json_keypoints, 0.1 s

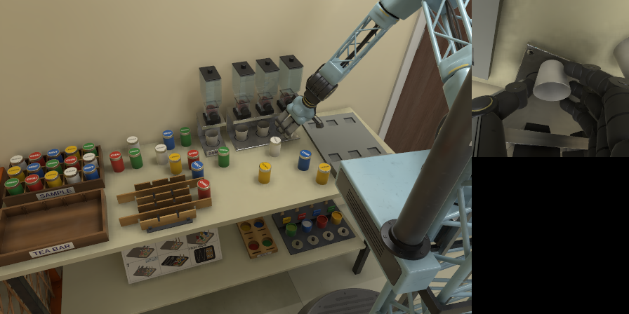R 740 143 61, 38 21 -90, -49 87 -1, 44, tips 0 -33 175, 30 27 177, 0 35 179, -30 27 177. Base. Camera -402 600 962, 73 -15 -66, -19 -98 1
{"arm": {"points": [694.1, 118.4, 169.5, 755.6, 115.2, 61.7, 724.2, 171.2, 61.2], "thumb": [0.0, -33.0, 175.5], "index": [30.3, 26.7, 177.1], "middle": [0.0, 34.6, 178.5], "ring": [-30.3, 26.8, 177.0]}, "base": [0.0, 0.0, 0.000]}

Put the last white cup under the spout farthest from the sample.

{"arm": {"points": [705.7, 117.0, 163.7, 762.9, 121.9, 55.5, 738.6, 165.2, 56.0], "thumb": [0.0, -27.7, 174.0], "index": [30.3, 27.4, 177.1], "middle": [0.0, 25.6, 176.6], "ring": [-30.3, 27.5, 177.0]}, "base": [0.1, 0.0, 0.000]}
